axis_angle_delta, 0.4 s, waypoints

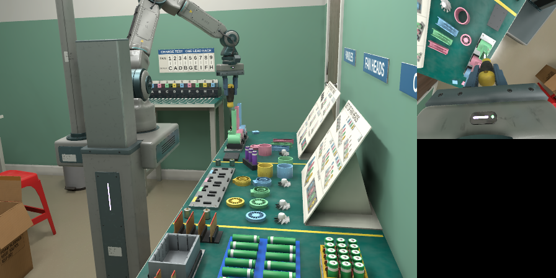R 418 -296 1054, -1 0 -100, -55 83 1, 31. Base. Camera -1285 -549 1285, 95 20 -24, 20 -98 -4

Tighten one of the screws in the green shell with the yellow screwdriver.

position: -0.1 0.4 -0.3; rotation: 0.00 0.01 -1.00 42.1; gripper: 0.0
base: 0.0 0.0 0.0
